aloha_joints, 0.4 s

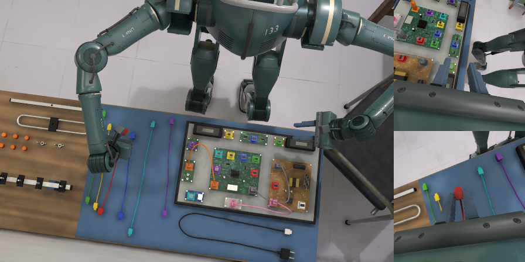R joints 102 45 -123 67 -58 105 24, 438 -359 111, -58 8 -81, 13 99 0, 17. L joints 74 83 -78 121 127 -61 116, 356 214 158, 1 -73 -69, -100 -1 -1, 34. Torso joints 316. Base. Camera 666 -87 1420, -21 -2 -98, -14 99 1
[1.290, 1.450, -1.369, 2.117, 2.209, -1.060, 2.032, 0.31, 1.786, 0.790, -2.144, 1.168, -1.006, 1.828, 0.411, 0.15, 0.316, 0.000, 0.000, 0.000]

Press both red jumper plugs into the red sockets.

[1.290, 1.450, -1.369, 2.118, 2.209, -1.060, 2.032, 0.31, 2.033, 0.880, -2.095, 1.463, -0.963, 1.811, 0.716, 0.00, 0.316, 0.000, 0.000, 0.000]
